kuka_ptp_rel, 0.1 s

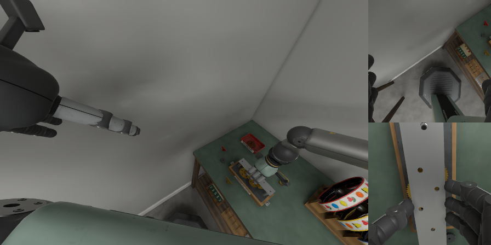R joints 88 63 -113 116 -67 -8 12, 410 -318 105, -3 4 -100, -63 78 5, 36, tips 0 -28 145, 23 26 147, 0 26 147, -23 26 147. L joints 23 132 65 144 -66 67 -82, 243 194 594, 42 0 -91, 0 -100 0, 126, tips 0 76 145, 23 -74 147, 0 -74 147, -23 -74 147. Torso joints 846. Base. Camera 131 11 752, 66 10 -74, 15 -99 0

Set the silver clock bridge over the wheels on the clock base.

R: PTP_REL {A1 -0.19, A2 -0.04, A3 -0.04, A4 -0.07, A5 0.18, A6 -0.14, A7 -0.06}
R: GRIP(21.5)
